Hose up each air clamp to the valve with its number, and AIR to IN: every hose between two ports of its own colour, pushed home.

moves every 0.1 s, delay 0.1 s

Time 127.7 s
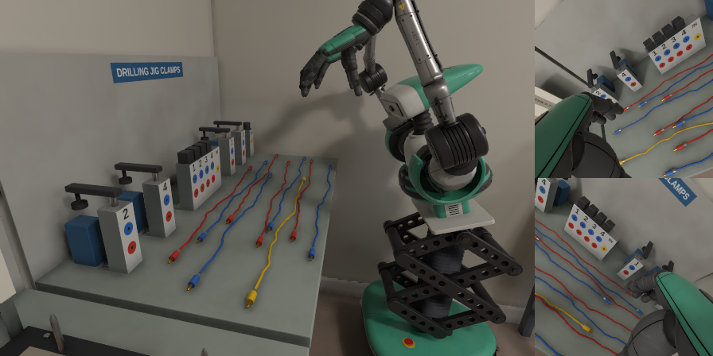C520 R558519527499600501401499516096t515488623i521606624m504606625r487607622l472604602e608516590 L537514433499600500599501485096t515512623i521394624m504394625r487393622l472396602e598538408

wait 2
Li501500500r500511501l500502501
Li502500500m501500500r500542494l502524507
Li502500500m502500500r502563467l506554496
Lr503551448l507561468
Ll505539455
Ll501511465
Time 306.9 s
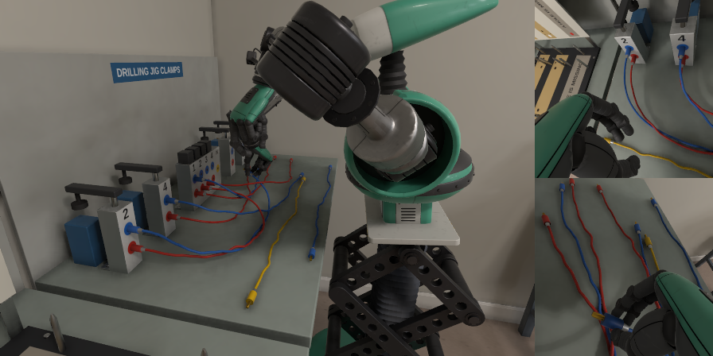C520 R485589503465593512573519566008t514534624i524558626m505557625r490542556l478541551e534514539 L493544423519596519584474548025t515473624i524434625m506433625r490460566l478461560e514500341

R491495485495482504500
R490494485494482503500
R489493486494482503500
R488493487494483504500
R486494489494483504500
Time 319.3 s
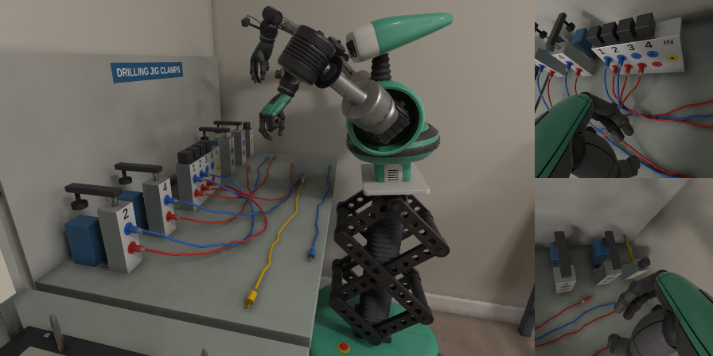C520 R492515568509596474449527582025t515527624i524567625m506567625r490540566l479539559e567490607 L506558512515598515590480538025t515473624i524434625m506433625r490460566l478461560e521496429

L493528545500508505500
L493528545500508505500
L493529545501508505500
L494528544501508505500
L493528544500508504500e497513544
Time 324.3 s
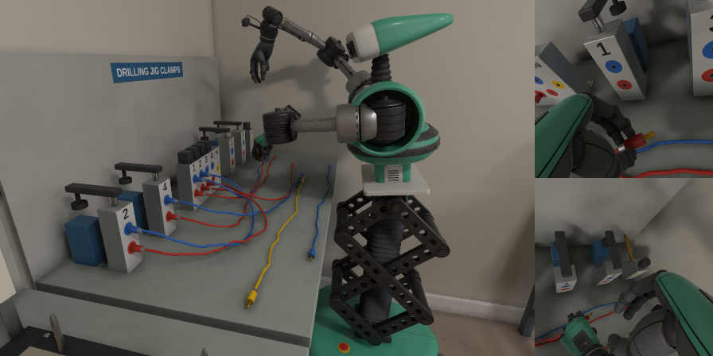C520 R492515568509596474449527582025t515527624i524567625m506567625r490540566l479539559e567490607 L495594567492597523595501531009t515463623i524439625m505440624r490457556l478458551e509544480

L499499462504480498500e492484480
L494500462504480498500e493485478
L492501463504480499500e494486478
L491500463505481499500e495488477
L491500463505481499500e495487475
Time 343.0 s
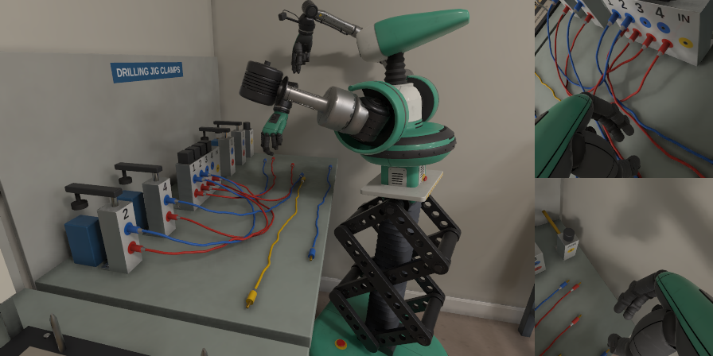C520 R533507593497596474487526596025t515527624i524567625m506567625r490540566l479539559e616486597 L506575530511596524559474576025t515473624i524434625m506433625r490460566l479461560e496512457

R499500500 B495502471
B497501486
hold
hold
L498505518500507502500
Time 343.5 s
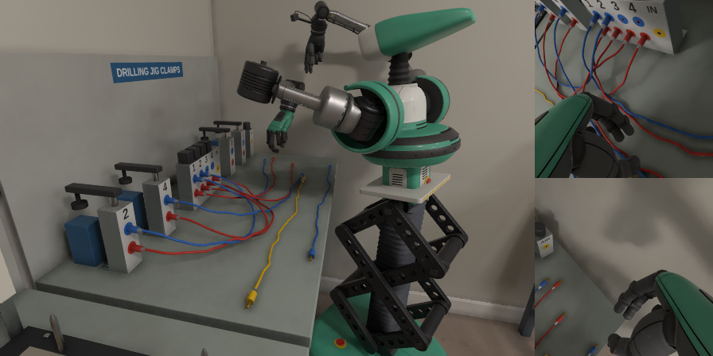C520 R544507598494596474495526597025t515527624i524567625m506567625r490540566l479539559e626486593 L510575537513596523566474571025t515473624i524434625m506433625r490460566l479461560e494512465

L498510536499514504500
L499512545499516505500
L498512545499516506500
L497512544500517506500
L497512543500517506500
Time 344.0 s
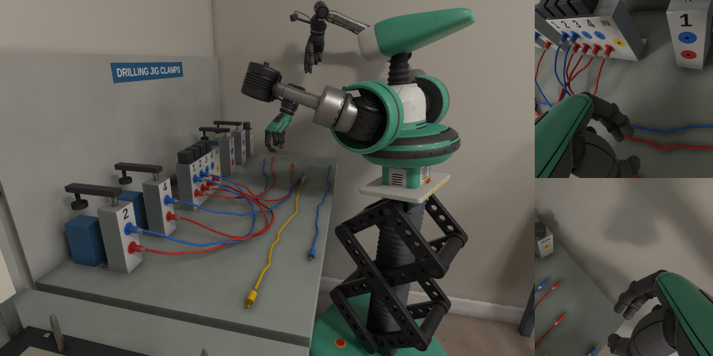C520 R543507598495596474495526597025t515527624i524567625m506567625r490540566l479539559e626486593 L509579553511598519581480556025t515473624i524434625m506433625r490460566l479461560e496513480

L497512543500517506500
L498513544500517506500
L498512545500517505500
L498512545500517505500
L498512544500517506500
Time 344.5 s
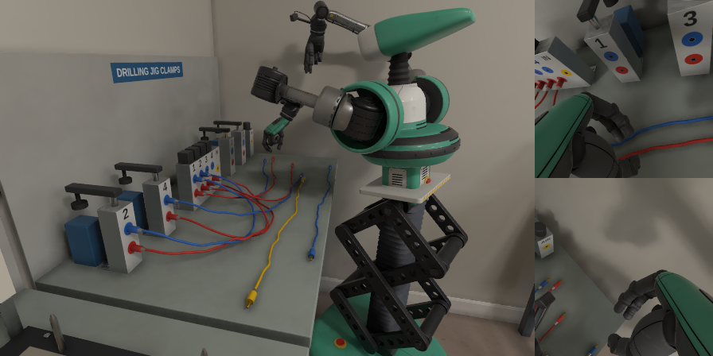C520 R543507598495596474495525597025t515527624i524567625m506567625r490540566l479539559e626486593 L507586576507599514595489529025t515473624i524434625m506433625r490460566l479461560e502517497

L498512544500517506500
L497512544500517506500
L497512543500517506500
L498510537500514505500
L499507528500511504500
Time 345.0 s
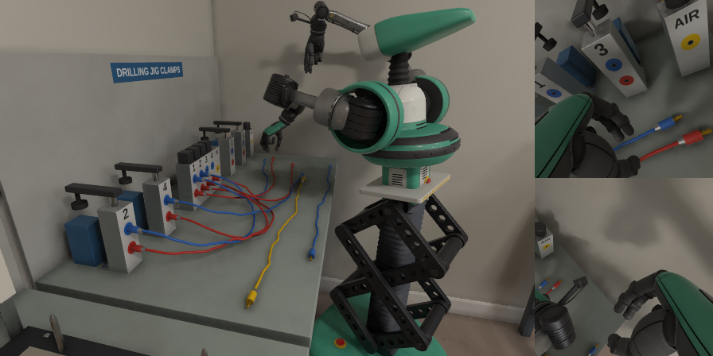C520 R543507598495596474495525597025t515527624i524567625m506567625r490540566l479539559e626486593 L505592598501599510600499499025t515473624i524434625m506433625r490460566l479461560e512523511

L499504515
L499501505501503501500
hold
L500499500
L501502502
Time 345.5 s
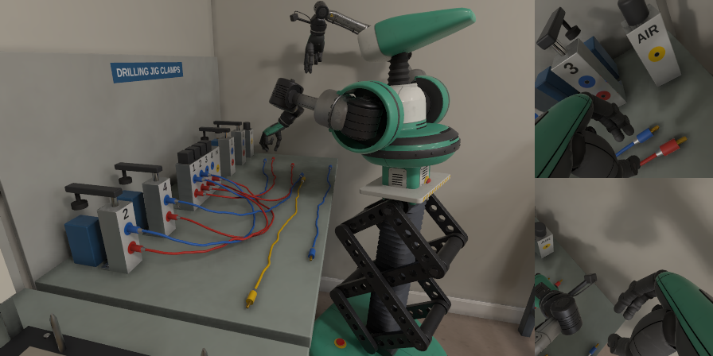C520 R543507598495596474495526597025t515527624i524567625m506567625r490540566l479539559e626486593 L504594606499599510599502488025t515473624i524434625m506433625r490460566l479461560e516526516

L504513511502500500500e506516507
L507526519504500500500e511530512
L508530518504499500500e513533511
L505526512e511528507
L503519505e506520503
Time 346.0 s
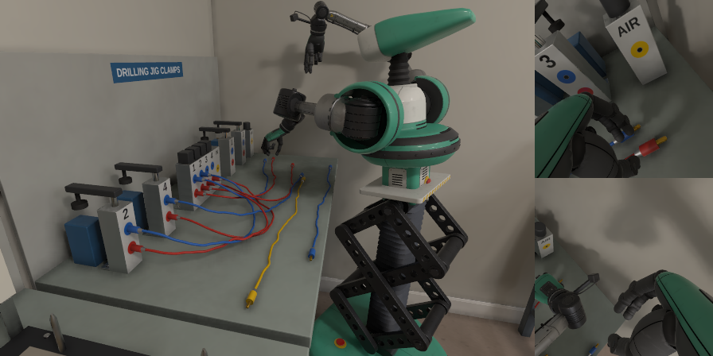C520 R543507598495596474495526597025t515527624i524567625m506567625r490540566l479539559e626486593 L506603612499599514599503489025t515473624i524434625m506433625r490460566l479461560e519535520

L502514501e503514500
L500509500e501510499
L500507500e501508499
L500507499e499507499
Lm500499501
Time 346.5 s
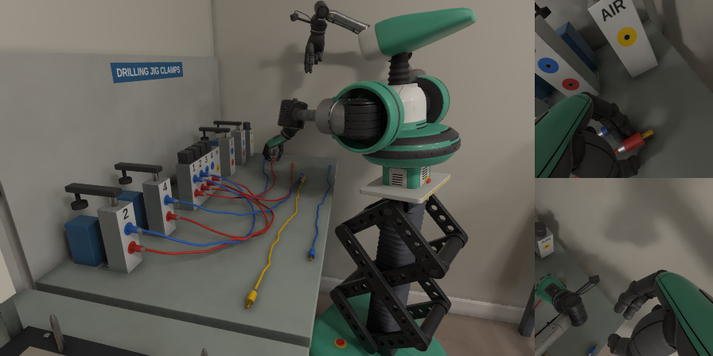C520 R544507597495596474495525597025t515527624i524567625m506567625r490540566l479539559e626486593 L507609614498599515599503489024t515473624i524434625m506434625r490460566l479461560e522543521

hold
hold
Lt500498500i500503500m500502501
L499503500t500495500i500505500m500504500
Li500506500m500504500
Lt500495500i500506500m500505500
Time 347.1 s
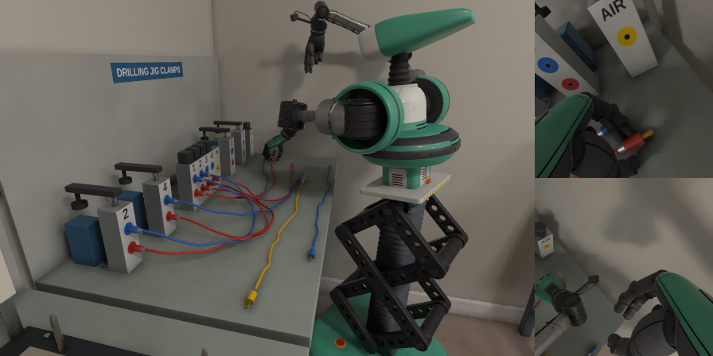C520 R544507597495596474495525597025t515527624i524567625m506567625r490540566l479539559e626486593 L507609613498599515599503489021t515472624i524436626m506436625r490460566l479461560e521543520

Lt500495500i500506500m500504501
Lt500495500m500504501
Lt500500499i499500499m500505500
L500503499t500500499i499500499m500505500e499505498
L501500499t500496499i499504499m500501500e498505497
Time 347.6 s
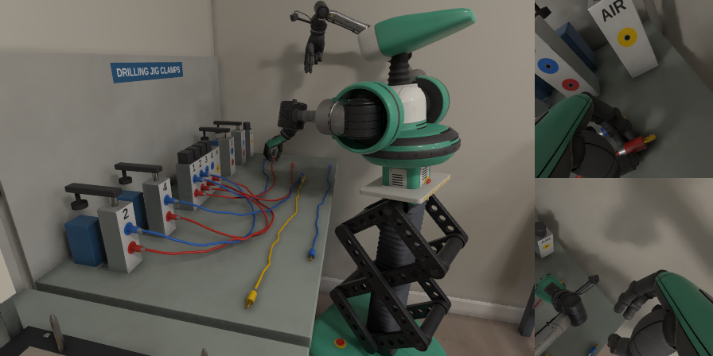C520 R543507597495596474495525597025t515527624i524567625m506567625r490540566l479539559e626486593 L506609614498599515599503489013t515469625i524441626m506442625r490460566l479461560e521543520

L501495499t501484496i499509498m499504498r500500499l500500499e498501498
L501487500t502474491i498513496m499508495r500500497l500500497e497492498
L500478499t503469488i497515494m499513493l501500497
L500474491502496499500r500500497
L499474484503491498500r500500497l501499497
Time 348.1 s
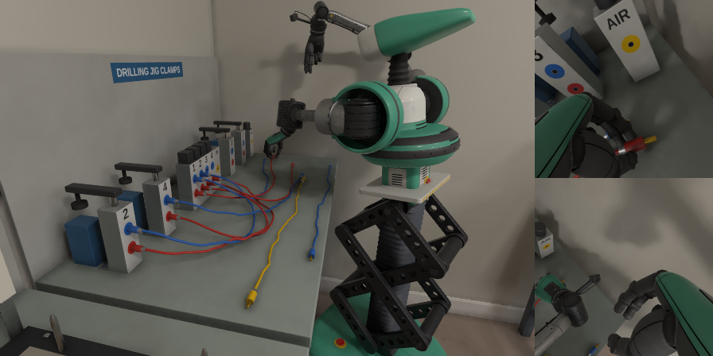C520 R543507598495596474495526597025t515527624i524567625m506567625r490540566l479539559e626486593 L507604613499599515599503489009t515467624i524443626m506443625r490460563l479461557e520542520

L499480479504486497500i497516494
L499487477505483497500r500500497
L499491476506482497500r500499497l500500498
L498493476506482497500
L497495476505482497500t504470487m499514493r500499497l500499498
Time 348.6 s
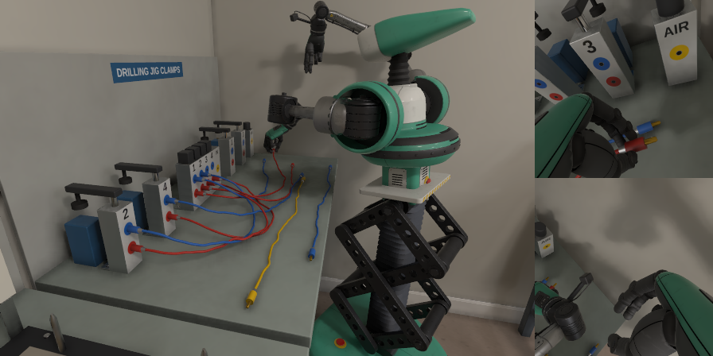C520 R543507598495596474495526597025t515527624i524567625m506567625r490540566l479539559e626486593 L506595603498597524599499514009t514467624i525443626m506443625r490459559l479460554e512537513

L496496475505481496500
L496498475505481496500
L495500475505482497500i496516493r500499499l500499499
L495500476505482497500
L495500476506482497500
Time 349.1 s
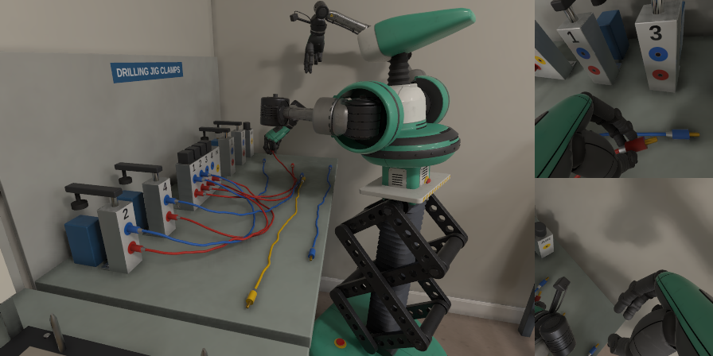C520 R543507598495596474495526597025t515527624i524567625m506567625r490540566l479539559e626486593 L504593591494594533589490545009t514466624i525443626m507443625r490458557l478459552e505538506

L495500476506482497500
L494500475505482497500e490495485
L494500475505482497500e491489487
L494500476506482497500e490492484
L493502477505482496500e491494485
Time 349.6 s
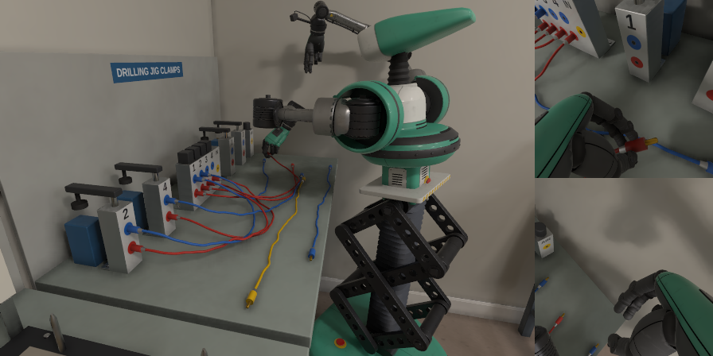C520 R543507598495596474495526597025t515527624i524567625m506567625r490540566l479539559e626485593 L501593578487591540569480569009t514467624i526444626m507443625r490458556l478458551e500537498

L491502478505482496500e491494483
L490503478505482497500e492498484
L488503479505482497500
L487504481506482497500
L483505483505482497500
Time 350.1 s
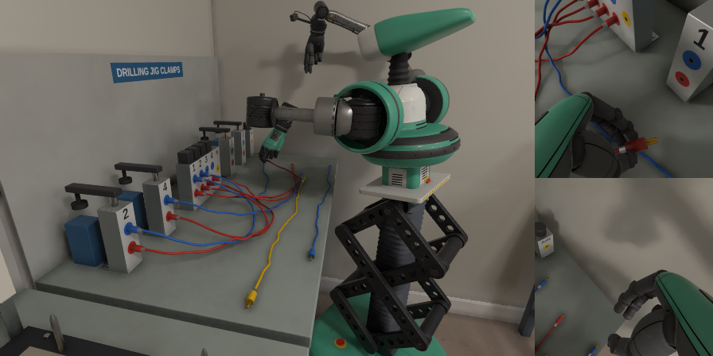C520 R543507598495596474495526597025t515527624i524567625m506567625r490540566l479539559e626486593 L496594567478587544542468585009t514467624i526444626m507443625r490458556l478458551e495535489

L474508488504487497500
L466511494503492498500
L466512500
L472509504500499500500
L484504504
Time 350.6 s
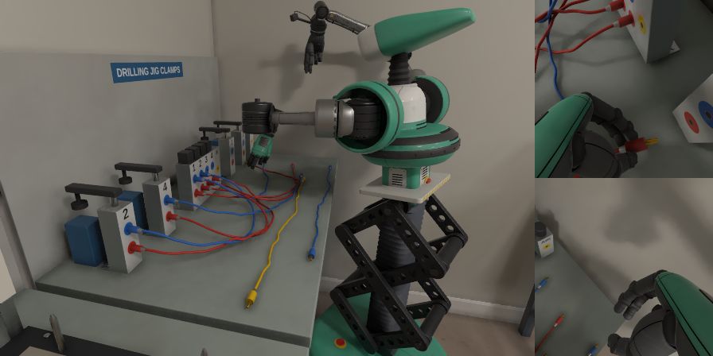C520 R543507597495596474495526597025t515527624i524567625m506567625r490540566l479539559e626486593 L482599561473585544522461589008t514467624i526444626m507443625r490458556l478458551e493539482

hold
hold
hold
hold
hold
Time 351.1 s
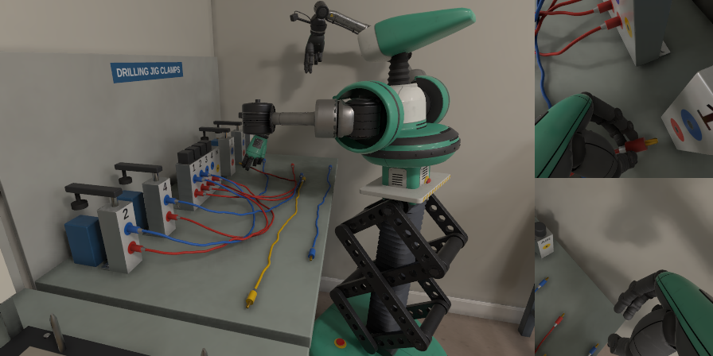C520 R543507598495596474495526597025t515527624i524567625m506567625r490540566l479539559e626486593 L478600562472585544522461589008t514467624i526444626m507443625r490458556l478458551e493539482

hold
L501499501
hold
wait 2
L493500500
L486499500
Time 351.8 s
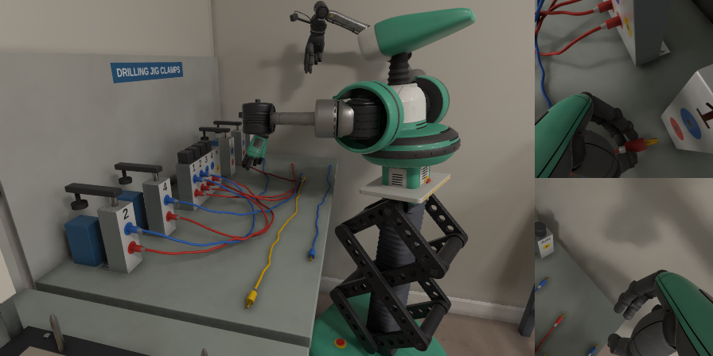C520 R543507598495596474495526597025t515527624i524567625m506567625r490540566l479539559e626486593 L478600563472585544522461589008t514467624i526444626m507443625r490458556l478458551e493539483

L485499500
L488499502
L491499502
L494499502
L495499501
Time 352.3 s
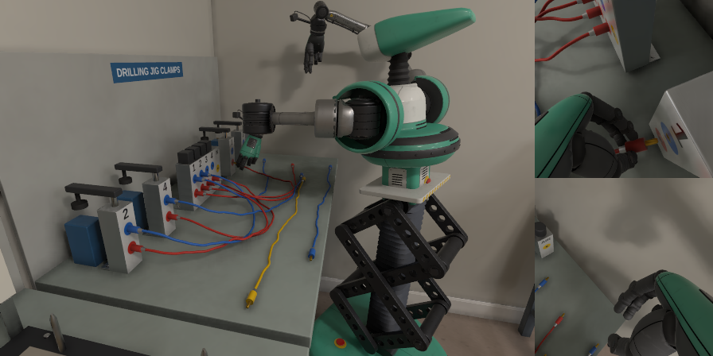C520 R543507598495596474495526597025t515527624i524567625m506567625r490540566l479539559e626486593 L472600563473585544522461589008t514467624i526444625m507443625r490458556l478458551e493539483

L497500501
hold
hold
hold
L499497501499497495500
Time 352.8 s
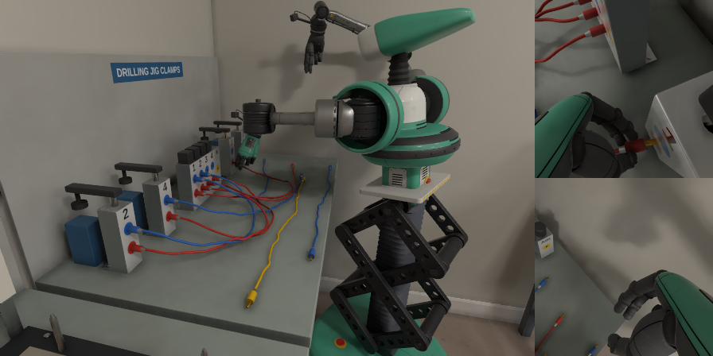C520 R543507598495596474495526597025t515527624i524567625m506567625r490540566l479539559e626486593 L471600563472585544522461589008t514467624i526444625m507443625r490458556l478458551e493539483

L498495502499495491500
L497495503498494488500
L495495504498494488500
L494494504498494488500
L494495504499494489500
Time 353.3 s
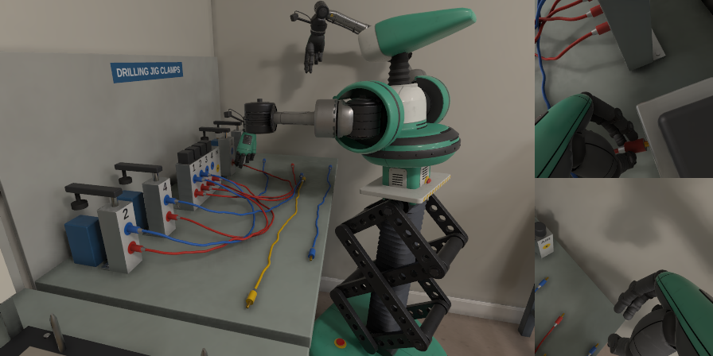C520 R544507597495596474495525597025t515527624i524567625m506567625r490540566l479539559e626486593 L471599564483590540509461592008t513466624i526444625m507442625r490458556l478458551e495539487

L495497504499496493500
hold
hold
hold
L493499503501497499500t507463482i494519492m498518490r499499499
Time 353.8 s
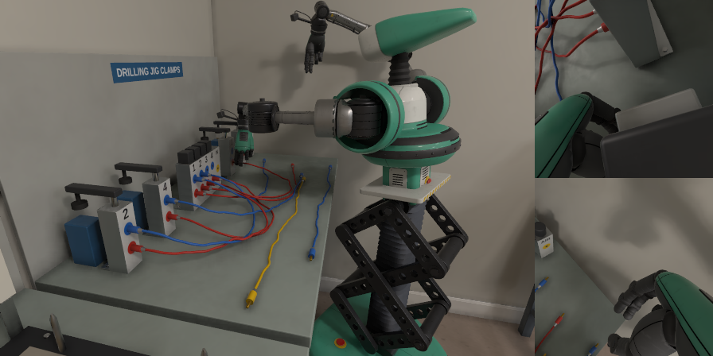C520 R544507597494596474495525597025t515527624i524567625m506567625r490540566l479539559e626486593 L470597565491592538500462593008t513466624i526444625m507442625r490458556l478458551e496539490

L490498505501493498500t507461480m498519489
L489498507500490498500
L488499508500490498500t510460480
L487499508501494500500
L485500507502499502500
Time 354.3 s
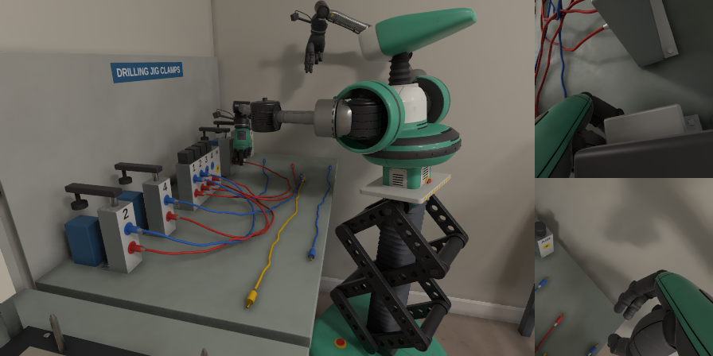C520 R544506597494597474495525597025t515527624i524567625m506567625r490540566l479539559e626486593 L468597566490593536487463592005t508463623i529446625m503440626r489457556l478458551e499539495

L485502504502506505500t511465481i490519491m502524488
L486503502502512507500
L487503500502514508500
L489502499502512507500
L492502501502506503500t513468484i495522490
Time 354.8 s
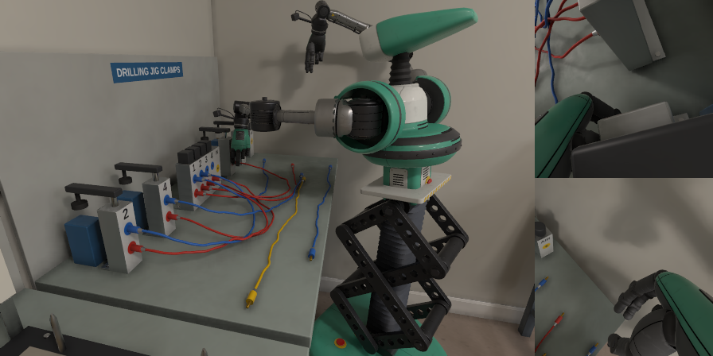C520 R544507597494596474495525597025t515527624i524567625m506567625r490540566l479539559e626486593 L465596566489591539500461592005t506460622i524443626m507438627r489457556l478458551e497539492

L494501502501499500500t513472487i496519492m497521490
L499501501500497499500t512473488i497518492m497520490r500500501
L505502500499498499500
L509503499499498498500
L509502500499498498500t512471487i496515494m499519491l500500501
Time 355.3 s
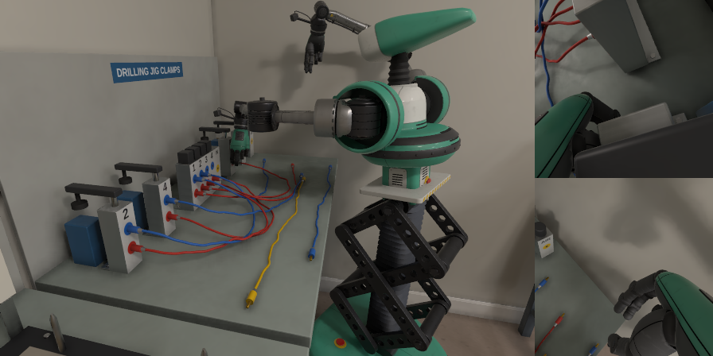C520 R543507597495596474495526597025t515527624i524567625m506567625r490540566l479539559e626486593 L466597565489591539502461592005t506462623i524445626m506440627r490457556l478458551e496538491

L508502500t509475490i496509497m499516493r500500501
Lt507479492i498504498m499513494r500501501l501501501
Lt505485495i499502499m498510495r500501502l501501502
L506503501t504491498i500499501m499508497r500501502l501501502
Lt501494499i500500501m500505498
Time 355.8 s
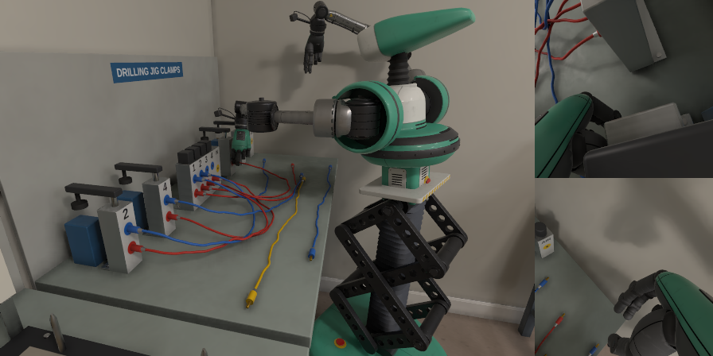C520 R543507597495596474495526597025t515527624i524567625m506567625r490540566l479539559e626486593 L467596565489592539499461592004t510463624i523448625m507441627r490458558l478459553e496538491

Lt499498500i500501500m501501500r500500499l500500499
Lt498500499m501498500
Lt498500499i500499499m500497500
Lt498501499i500498499m500497500
Lt499502499i500497499m500496500
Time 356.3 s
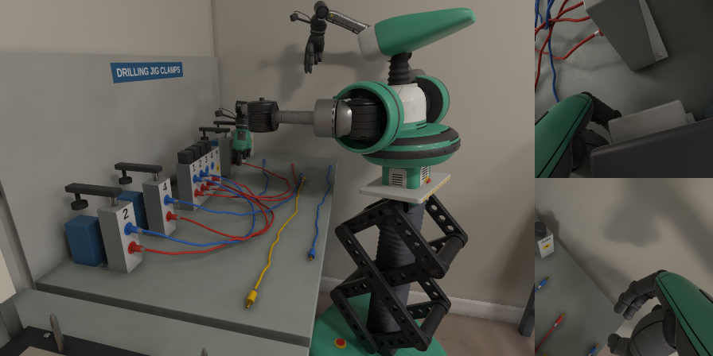C520 R543507597495596474495525597025t515527624i524567625m506567625r490540566l479539559e626486593 L468596565489592538499461592008t511466624i524447625m507440626r490458558l478459553e496538491

Lt500505500i500492500m500495500r500500501l500500501
Lt502509500i501487501m499493499r500501504l500500503
Lt504507501i500486501m499496499
Lt503503500i499493500r500500504l500500503
Lt502500500i499499500r500499503
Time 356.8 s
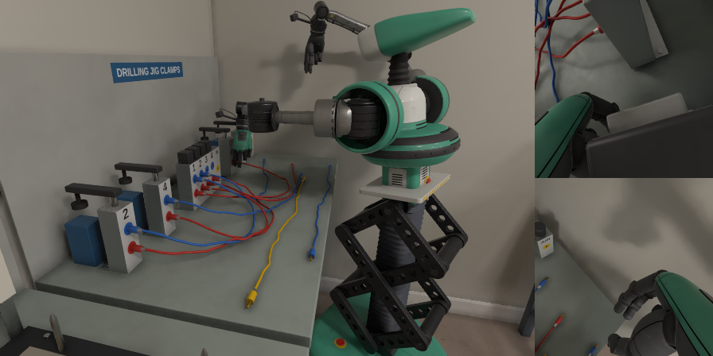C520 R543507598495596474495526597025t515527624i524567625m506567625r490540566l479539559e626486593 L468597566490592538500461592027t513474624i524432625m506433626r490459562l478460555e496539491

Lt501499500m500501500r500500502
L500499500r500500502l501500502
L502493499
L506485498r500500502
L514480496r500501501l500501501
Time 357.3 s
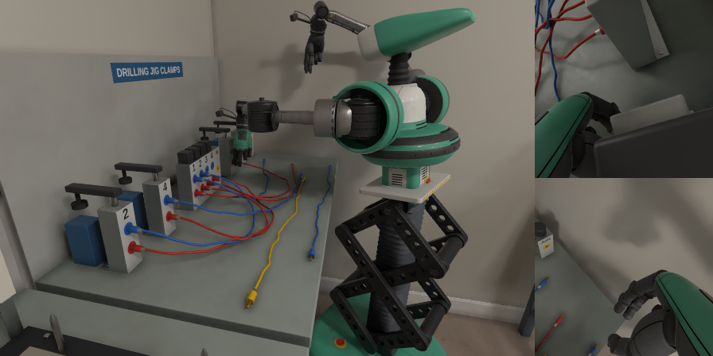C520 R543507598495596474495526597025t515527624i524567625m506567625r490540566l479539559e626486593 L469595565490592538500462592025t514473624i524433625m506434625r490459565l478460558e496538491

L523479494r500501501
L532484491e495491487
L539489490l501501501e495487487
L542492489500500499500e496486489
L540494489e498485493
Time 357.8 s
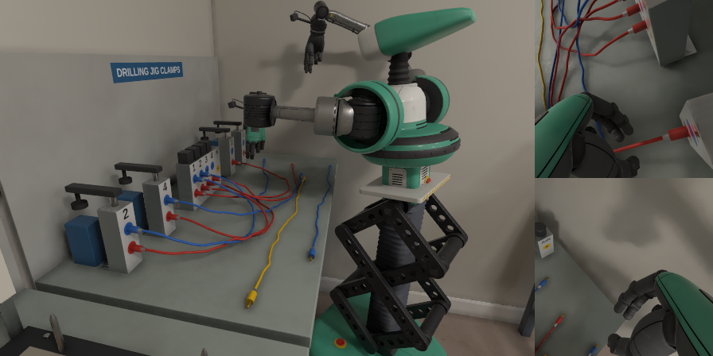C520 R543507598495596474495526597025t515527624i524567625m506567625r490540566l479539559e626485593 L484587562489592539500461592025t514473624i524433625m506434625r490460566l479461559e494533485

L526496494e500488497
Le500496499
L501501499
hold
L500499501500501500500
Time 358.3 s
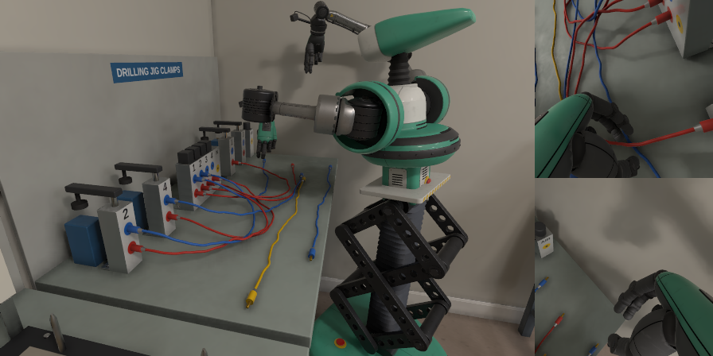C520 R543507598495596474495526597025t515527624i524567625m506567625r490540566l479539559e626486593 L493586559490592539499461592025t514473624i524433625m506434625r490460566l479461560e493529483

L505501506498508502500
L510502512497514503500
L512503515497518504500
L511503516497518504500
L510503516496518504500
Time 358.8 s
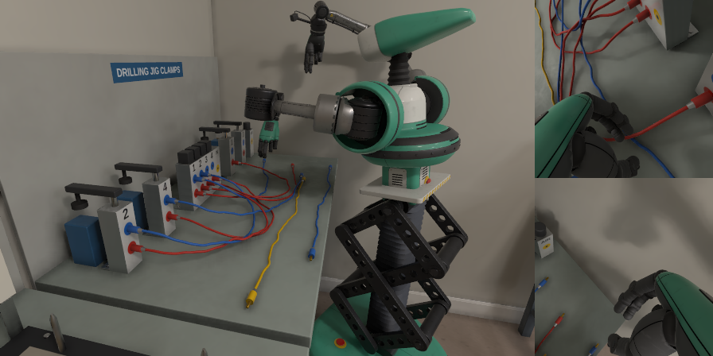C520 R543507598495596474495526597025t515527624i524567625m506567625r490540566l479539559e626486593 L497587564494593537520465592025t514473624i524433625m506434625r490460566l479461560e495529487

L509502516496518504500
L508502517497519504500
L507503517497519504500
L506504517497518504500
L505503518497518504500
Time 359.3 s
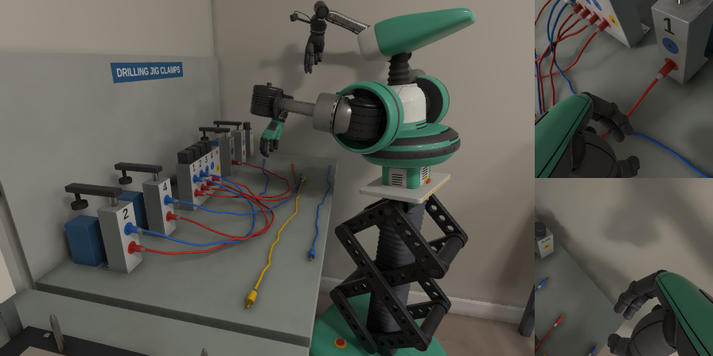C520 R543507598495596474495525597025t515527624i524567625m506567625r490540566l479539559e626486593 L501589573499595531552474582025t514473624i524433625m506434625r490460566l479461560e500528496

L504503519497518504500
L505503518497518504500
L506503518497518505500
L505503518497519505500
L505503519497519504500
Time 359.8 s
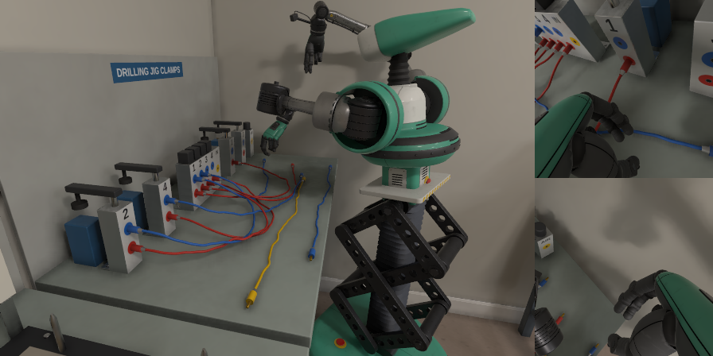C520 R543507598495596474495525597025t515527624i524567625m506567625r490540566l479539559e626486593 L503591583500597525577484561025t514473624i524433625m506434625r490460566l479461560e505528504

L504503518497518504500
L503503518497518504500
L501503519497518504500
L498502519497518504500
L495503518497518504500
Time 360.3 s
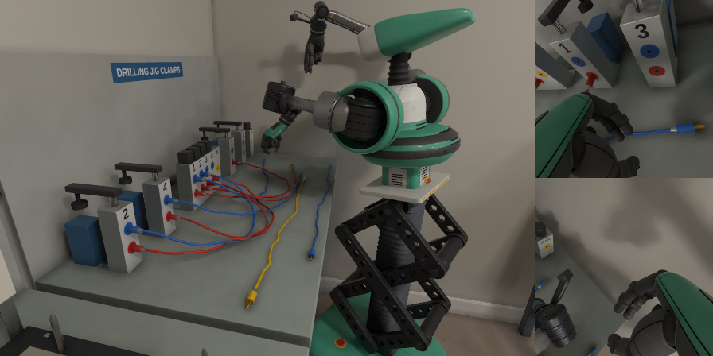C520 R543507598495596474495525597025t515527624i524567625m506567625r490540566l479539559e626486593 L504593592501598518594493533025t514473624i524433625m506434625r490460566l479461560e509527510

L491502516497518504500
L489502514497518504500
L486501513497518504500
L487501511497517504500
L491500507499511503500
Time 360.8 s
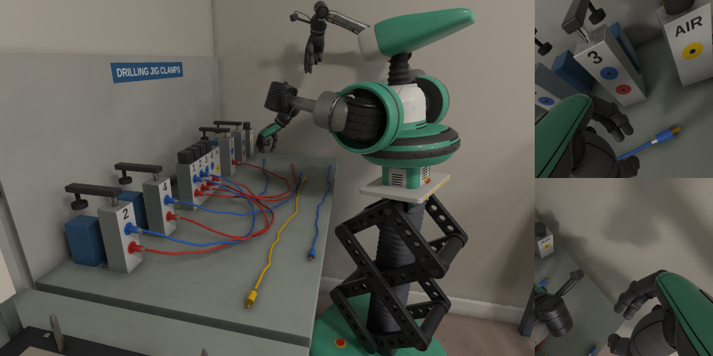C520 R543507598495596474495526597025t515527624i524567625m506567625r490540566l479539559e626486593 L498594600499599511600501501025t514473624i524433625m506434625r490460566l479461560e511528512

hold
hold
L501500499500500500500
hold
L500502502
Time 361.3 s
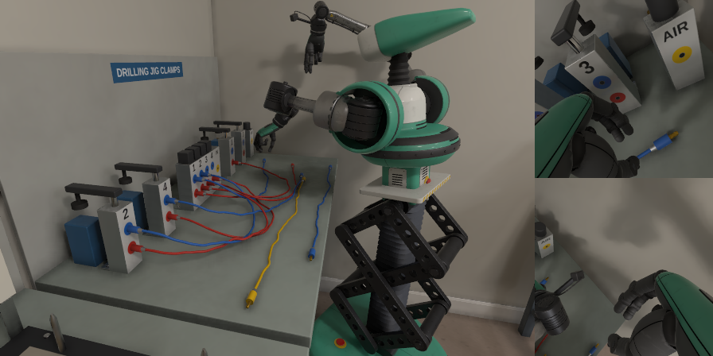C520 R543507598495596474495526597025t515527624i524567625m506567625r490540566l479539559e626486593 L497594601498599511600503494025t514473624i524433625m506434625r490460566l479461560e511528511

L499514510500497500500
L499526518499496500500
L500529518499497500500e521531518
L500524511500498500500e513528509
L500518504e507520504
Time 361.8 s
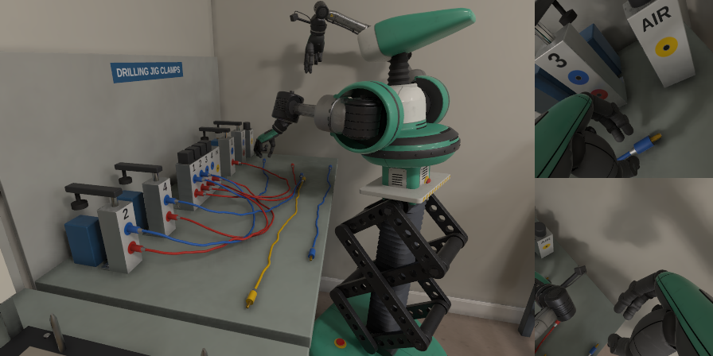C520 R543507598495596474495526597025t515527624i524567625m506567625r490540566l479539559e626486593 L497604607498600509600502498025t514473624i524433625m506434625r490460566l479461560e517536518

L500513500e503513501
L500509499e501510501
L500507500e501508500
L500504501
hold
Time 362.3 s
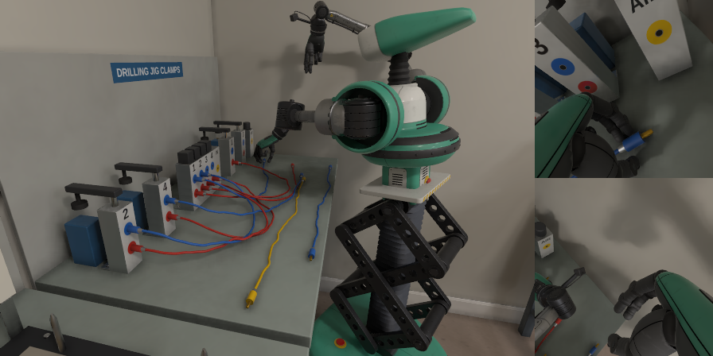C520 R543507597495596474495525597025t515527624i524567625m506567625r490540566l479539559e626486593 L496609608498599510600502499025t514473624i524433625m506434625r490460566l479461560e519543519

Lt501500500m500499500
hold
Lt501498500i500502500m500502500
Lt501496500i500504500m500504500
L500503500
Lt501496500i500504500m500504500e500505499
L500503499t500496500i500504500m500504500
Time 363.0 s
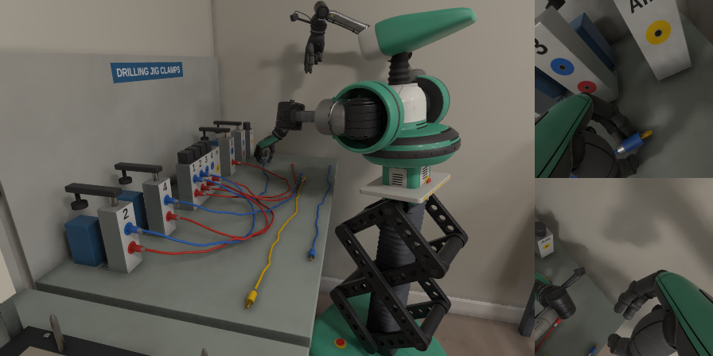C520 R543507597495596474495526597025t515527624i524567625m506567625r490540566l479539559e626486593 L496609608498599510600502499020t515471624i524436625m506437625r490460566l479461560e519544519

Li500504500m500504500
Lt500496500i500504500m500504500
Lt500495500i500504500m500504500
Lt500499500i500505500m500504500
Lt500494498i499502499m500501499
